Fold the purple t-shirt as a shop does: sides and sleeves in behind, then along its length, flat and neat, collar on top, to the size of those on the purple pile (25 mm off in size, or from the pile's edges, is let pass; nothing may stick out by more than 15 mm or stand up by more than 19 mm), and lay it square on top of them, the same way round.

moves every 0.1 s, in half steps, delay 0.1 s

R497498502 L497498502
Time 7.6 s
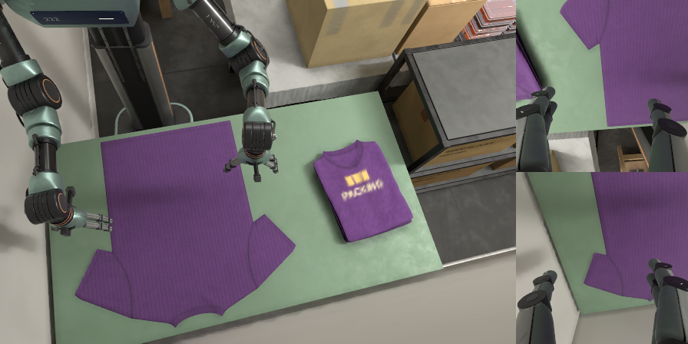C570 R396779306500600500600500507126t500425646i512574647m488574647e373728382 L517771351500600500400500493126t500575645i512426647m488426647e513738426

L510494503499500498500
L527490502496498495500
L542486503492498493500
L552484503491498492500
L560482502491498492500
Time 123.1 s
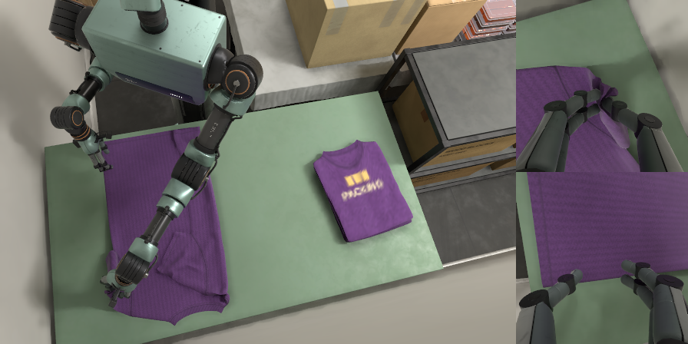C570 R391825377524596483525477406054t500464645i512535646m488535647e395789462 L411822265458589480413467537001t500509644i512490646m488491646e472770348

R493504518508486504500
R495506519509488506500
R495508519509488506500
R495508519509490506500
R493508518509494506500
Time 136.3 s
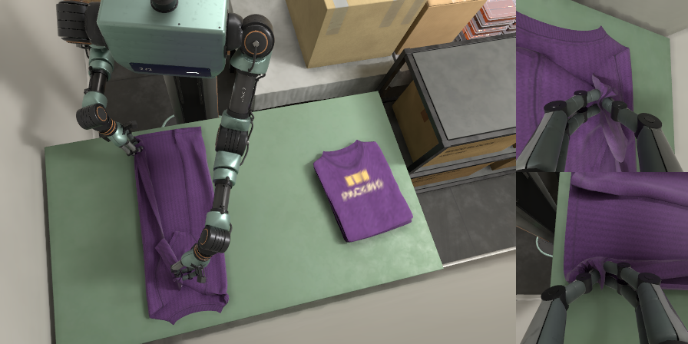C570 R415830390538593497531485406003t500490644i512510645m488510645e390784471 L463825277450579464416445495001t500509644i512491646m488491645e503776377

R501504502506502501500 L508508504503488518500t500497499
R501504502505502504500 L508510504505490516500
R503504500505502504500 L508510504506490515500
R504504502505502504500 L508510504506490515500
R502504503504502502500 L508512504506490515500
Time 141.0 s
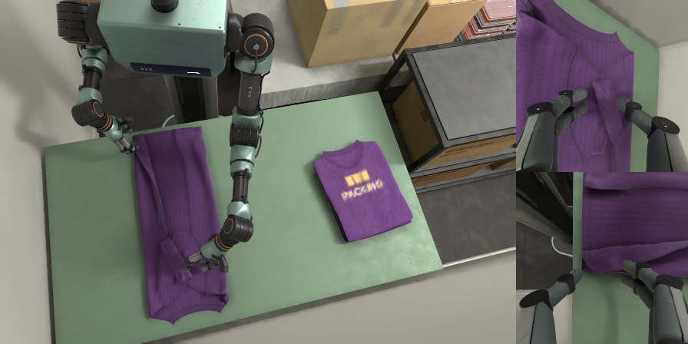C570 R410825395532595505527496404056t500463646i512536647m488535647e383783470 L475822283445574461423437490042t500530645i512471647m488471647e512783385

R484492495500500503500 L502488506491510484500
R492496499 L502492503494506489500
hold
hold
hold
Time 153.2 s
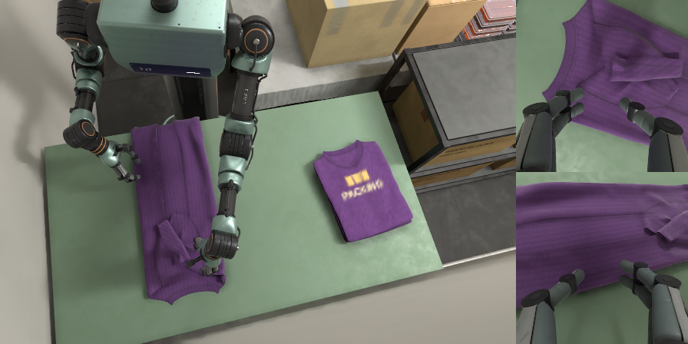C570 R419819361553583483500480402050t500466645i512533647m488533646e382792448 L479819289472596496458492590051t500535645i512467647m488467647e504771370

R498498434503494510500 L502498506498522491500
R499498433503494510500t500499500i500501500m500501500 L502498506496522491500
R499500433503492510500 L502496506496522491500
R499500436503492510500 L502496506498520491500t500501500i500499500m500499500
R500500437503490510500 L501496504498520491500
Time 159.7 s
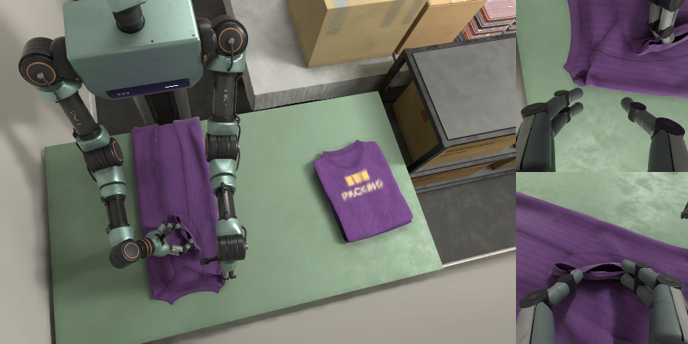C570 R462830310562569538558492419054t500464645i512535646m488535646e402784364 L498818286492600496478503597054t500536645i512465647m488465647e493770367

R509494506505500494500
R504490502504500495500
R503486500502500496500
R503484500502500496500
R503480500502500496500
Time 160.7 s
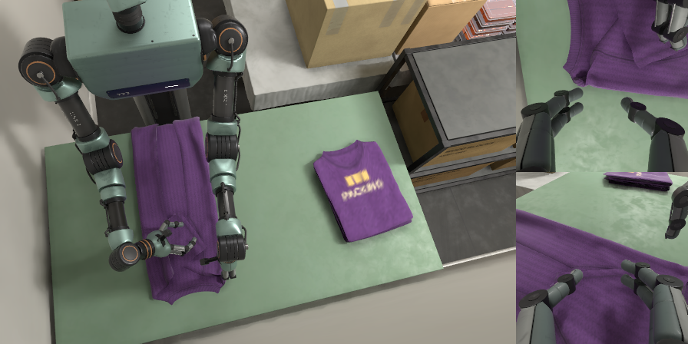C570 R464823309566563541558492419054t500464645i512535646m488535646e402783362 L498818286492600496478503597054t500536645i512465647m488465647e493770368

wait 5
R501496502
hold
R500498503
hold
R498498501
R494492495500502503500 L498496501
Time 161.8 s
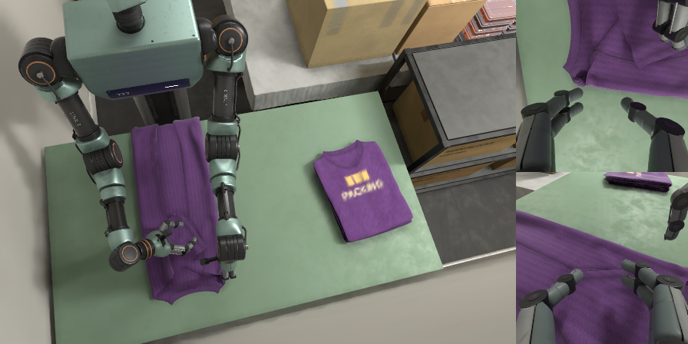C570 R464823309566563541558492419054t500464645i512535646m488535646e402782362 L498818286492600496478503597054t500536645i512465647m488465647e493770368

R487488490498504507500 L497494500
R482486486497504510500 L496492498501500502500
R480484483497506512500 L496492498
R477482477495508514500 L495490496
R476482475496508515500 L493490498501500502500
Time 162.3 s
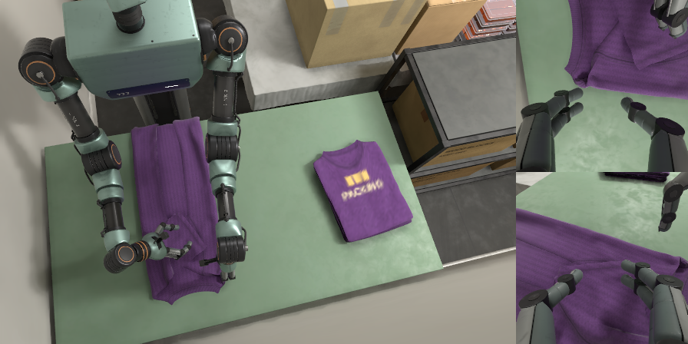C570 R460820305562570536554495416054t500464645i512535646m488535646e401782360 L497817285491600496478502597054t500536645i512465647m488465647e493768366

R476480475496506515500 L493490498
R477480473496508518500 L495490496501500502500
R477480470496508518500 L494488495501500502500
R477480470496508518500 L492488496501500502500
R479480469495510519500 L492488496501500502500
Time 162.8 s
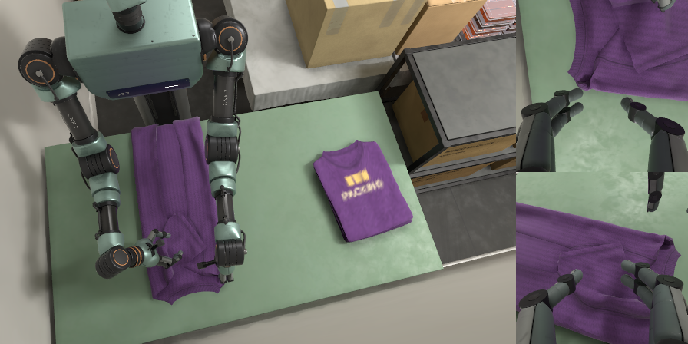C570 R453815297552580530549501413054t500464645i512535646m488535646e401779356 L495814284490599498478500597054t500536645i512465647m488465647e494765364

R479480469495510519500 L492488496501498502500
R482482466495508519500 L494488495501498502500
R485484466495508519500 L495488496502500503500
R486484465493510518500 L494488495
R486486465493510518500 L495488496501500502500
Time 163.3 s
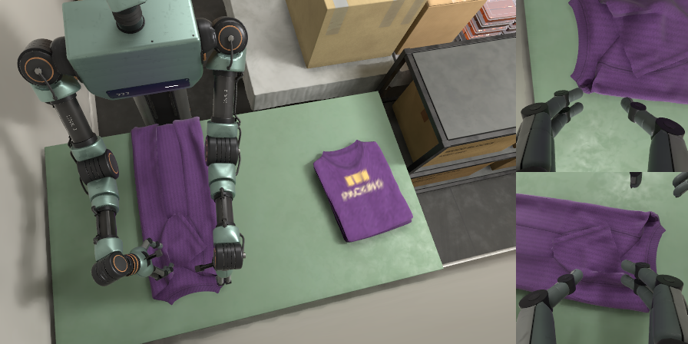C570 R448811287540589522540504409054t500464645i512535646m488535646e403774350 L493812282488599499477498597054t500536645i512465647m488465647e494762361

R486486465495510519500 L492488496
R489486466495508519500 L492488496501500502500
R490488467493508518500 L492488496
R490490467493508518500 L495488496501500502500
R491490469495508516500 L496490498
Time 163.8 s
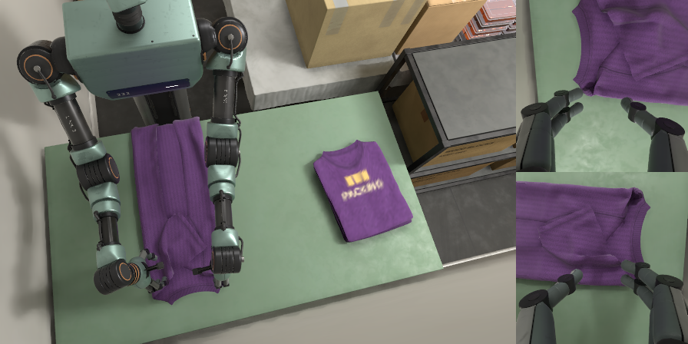C570 R445809278528595515533506406054t500464645i512535646m488535646e405768345 L492810280487599500477497597054t500536645i512465647m488465647e494760360

R493490470494508515500 L496490498501498502500
R495492474492506513500 L494492499
R496492475494506512500 L494492499501500502500
R497492477496506511500 L496492498
R498494481497504510500 L497492500
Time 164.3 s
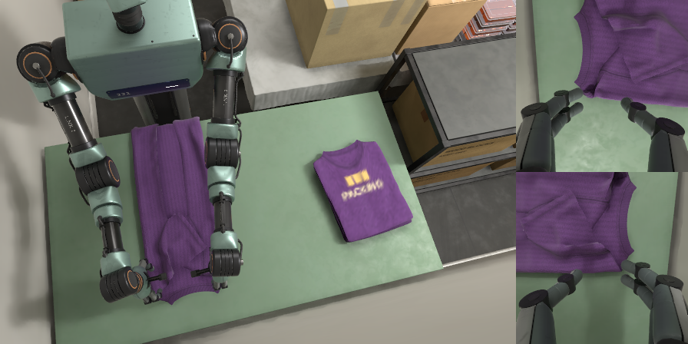C570 R443808270516598509526505404054t500464645i512535646m488535646e408761340 L490808279486599502477495597054t500536645i512465647m488465647e494757358

L498494501
hold
R498496504498500501500
hold
R500498503
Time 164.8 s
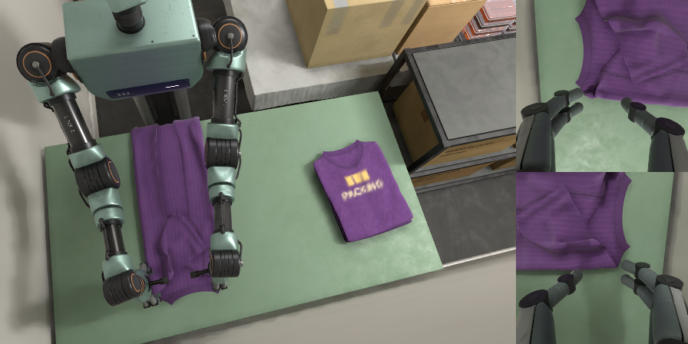C570 R443807268512599508525505403054t500464645i512535646m488535646e409758338 L490807278486599502477495597054t500536645i512465647m488465647e494756357

hold
hold
L501498504
hold
hold
hold
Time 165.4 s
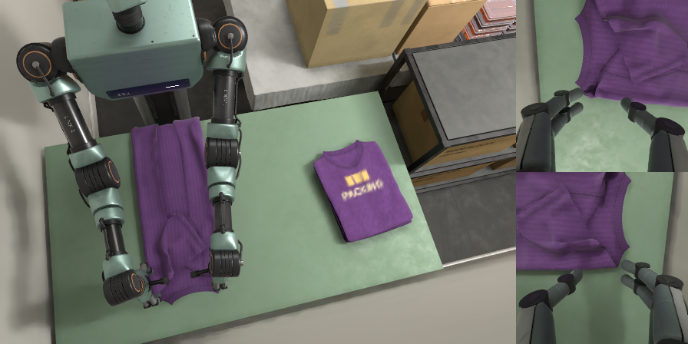C570 R443807268512599508525505403054t500464645i512535646m488535646e409758338 L490807279486599502477495597054t500536645i512465647m488465647e494756357

R500502503 L500502503
R500514503e499512496 L500514503e505510496
R498530504e499530496 L501528504e503528498
R497544502e498538497 L501544504e503538498
R498550501e498538497 L500550503e503538498
R500546503e499538496 L498546504e503538498
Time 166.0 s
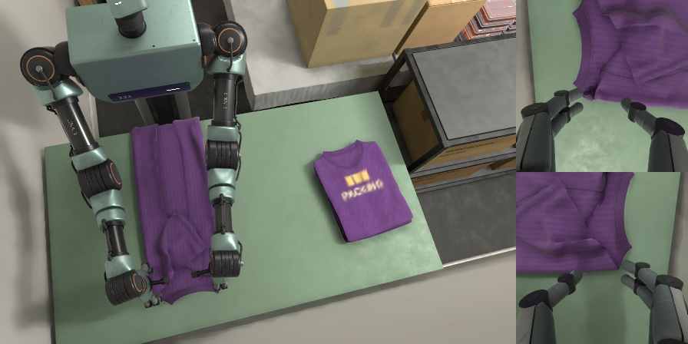C570 R443815268512599508525505403054t500464645i512535646m488535646e409766338 L490815279486599502477495597054t500536645i512465647m488465647e494764357

R500540503e500538497 L498540504e503536498
R500538503e499538496 L500540503e504536495
R500538503e499538496 L500538503e504536495
R500534503e499538496 L500532503e504536495
R500520503e499528496 L500520503e502528496
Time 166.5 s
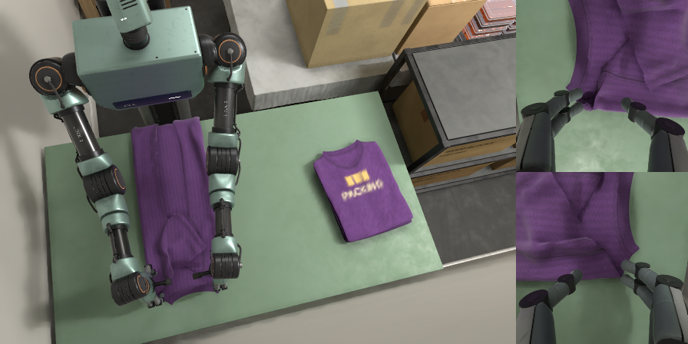C570 R443826268512599508525505403054t500464645i512535646m488535646e409775338 L490826279486599502477495597054t500536645i512465647m488465647e494773357

hold
hold
hold
hold
hold
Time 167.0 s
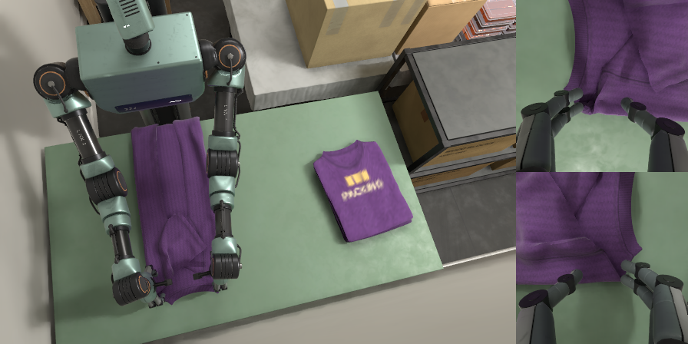C570 R443828268512599508525505403054t500464645i512535646m488535646e409779338 L490828279486599502477495597054t500536645i512465647m488465647e494777357

R500502503 L498502501501500502500
R500506503 L498504501
R500508503500502500500 L500506500
R500510503 L499508498
R500510503 L499510498
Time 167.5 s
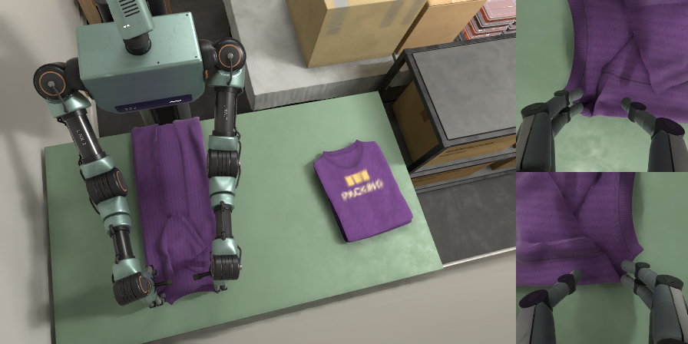C570 R443830268512599508524505403054t500464645i512535646m488535646e409780338 L490830278485599502477494597054t500536645i512465647m488465647e495776356

R500512503 L498512501498500501500
R498512501 L498512501
R500512503 L500512503
R500510503 L500510503
R500508503 L500510503
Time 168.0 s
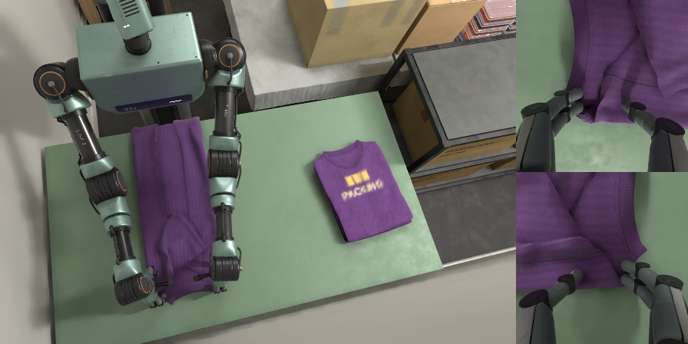C570 R443834267512599508524505403054t500464645i512535646m488535646e409780338 L490833277485599502477495597054t500536645i512465647m488465647e495776356

R500508503 L500508503
R500506503 L500506503
Lm500499500
Rm500501501
Lm500498501
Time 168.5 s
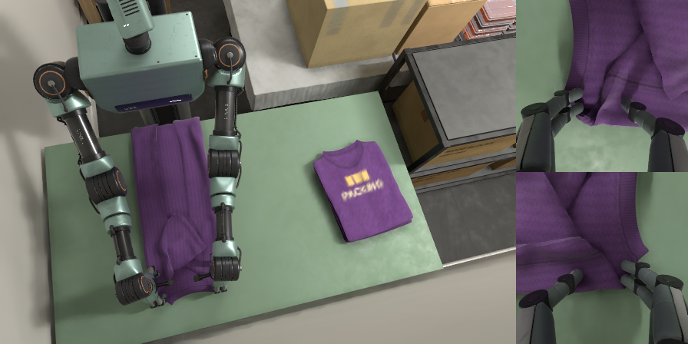C570 R443835267513599507524504403054t500464645i512535646m488534646e409780338 L490835277485599501477495597053t500536645i512465647m488466646e495776356

hold
Rm500501501 Li500501500m500499501
Rt500504500i500497500m500498500 L499504506t500496500i500503500m500502501
R499506506t500507499i500495499m500495500 Lt500493499i500506499m500505500
R498506507t500507499i500495499 L499506508t500493499
R497506510t500506499i500495499m500494500 L497506510t500493499i500505499m500506499
Rt500505500i500495500m500495500 L497504510t500495500i500505500m500505500
R499504508t500505500m500495500 L497504510t500495500m500505500
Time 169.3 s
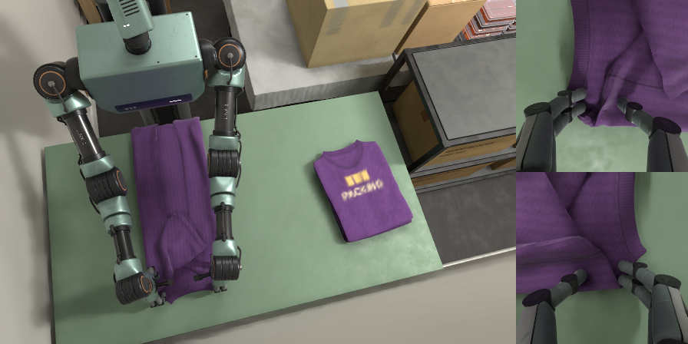C570 R443835268513599507524504403042t500471644i512530646m488530646e409781339 L490835278485599501477496597041t500529644i512471646m488470645e495777357

R499504508i500496500m500495500 Lt500496500i500504500m500505501
R499504508t500504499i500496500m500495500 L499504508t500496499i500504499m500505500
R499504508t500504499i500496500m500495500 L499504508t500496499i500504499m500505500
R499504508t500504499i500496500 L499504508t500496499i500504500m500504500
Rt500504500i500497500 L498504507
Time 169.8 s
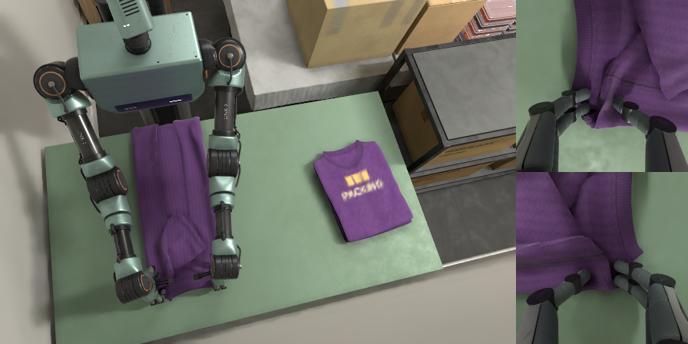C570 R443835269513599507524504403032t500475644i512525646m488524645e409782339 L490835279485599501477495597031t500524644i512476645m488476645e494778358

R498504507i500497500m500497501 L498504507t500497500i500503500m500503500
R499504508t500503500i500497500 L499504508t500497500m500503500
R499504508t500503500i500497500m500497501 L499504508t500497500i500502500
R499504508t500503500i500497500m500497500 L499504508t500497500i500502500m500503500
R498504507t500503500i500497500m500497500 L499504508t500497500i500502500
